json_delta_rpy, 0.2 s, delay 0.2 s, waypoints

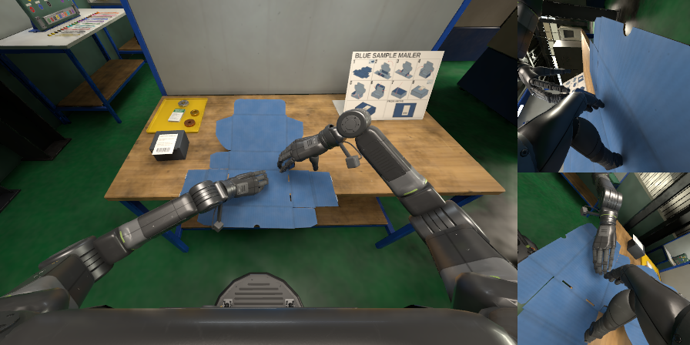R 459 -136 948, 14 1 -99, -2 100 0, 96, tips 15 -12 123, 21 104 125, 4 107 125, -12 107 122, -28 104 102. L 457 35 867, 75 -1 -66, -2 100 -4, 96, tips 16 9 123, 21 -99 126, 4 -106 125, -13 -107 122, -28 -104 102. Base. Head 0 52. Camera 71 -1 1428, 61 0 -79, 0 -100 0

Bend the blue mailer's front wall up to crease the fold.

{"right": {"position": {"x": 0.8, "y": -0.4, "z": -1.1}, "thumb": {"thumb_x": -0.1, "thumb_y": 0.2, "thumb_z": 0.1}, "index": {"index_x": -0.1, "index_y": 1.0, "index_z": -0.2}, "middle": {"middle_x": -0.4, "middle_y": -0.6, "middle_z": -0.1}, "ring": {"ring_x": -0.3, "ring_y": 0.1, "ring_z": -0.1}}, "left": {"position": {"x": 18.2, "y": 5.1, "z": -10.0}, "rotation": {"roll": 2.2, "pitch": 0.9, "yaw": -0.1}, "grip": 0.86, "thumb": {"thumb_x": 1.4, "thumb_y": -0.2, "thumb_z": 0.7}, "index": {"index_x": 5.7, "index_y": 9.3, "index_z": 1.8}, "middle": {"middle_x": -0.2, "middle_y": 0.5, "middle_z": -0.2}}, "base": {"forward": -13.5, "left": 1.8, "turn_left": -0.3}}
